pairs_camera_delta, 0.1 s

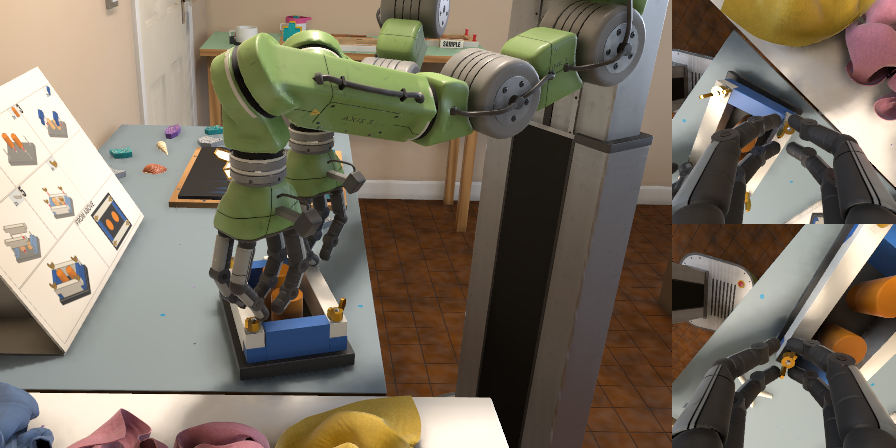R -37 36 968, -3 91 40, -67 28 -69, 6, tips 19 -11 146, 18 11 147, -18 11 146, -18 -13 147. L -87 87 794, -3 91 40, -72 26 -64, 7, tips 18 12 146, 18 -11 146, -18 -11 147, -18 11 146. Base. Camera 500, 3 -91 -40

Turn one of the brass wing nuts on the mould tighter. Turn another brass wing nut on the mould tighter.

R: position x=-3 y=+0 z=-1 rotation rx=-0.2 ry=+14.3 rz=+6.5 grip=+4 thumb thumb_x=+0 thumb_y=+0 thumb_z=+0 index index_x=+0 index_y=+4 index_z=+1 middle middle_x=+0 middle_y=+0 middle_z=+0 ring ring_x=+0 ring_y=+4 ring_z=-2 | L: position x=-1 y=+0 z=+0 rotation rx=+0.0 ry=+0.0 rz=-0.1 grip=+1 thumb thumb_x=+0 thumb_y=+0 thumb_z=+0 index index_x=+0 index_y=+0 index_z=+0 middle middle_x=+0 middle_y=+0 middle_z=-1 ring ring_x=+0 ring_y=+0 ring_z=+0 | base forward=+0 left=+0 turn_left=+0.0
